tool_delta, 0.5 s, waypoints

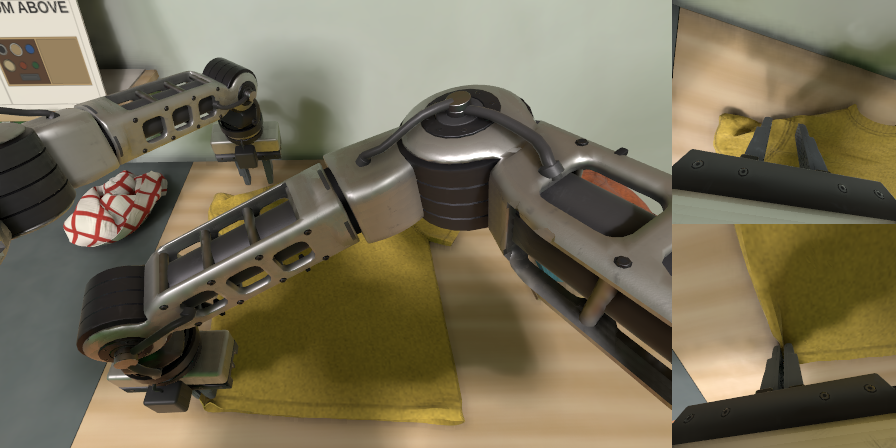R -168 453 126, 0 100 1, 100 0 4, 3. L -154 422 507, -1 98 19, 100 -1 8, 33. Base. Head 0 48. Camera 1268, 0 74 67, 100 0 0

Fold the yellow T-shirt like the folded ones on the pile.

R500500503500500500501 L482430483500488505500 B500500500 E500500
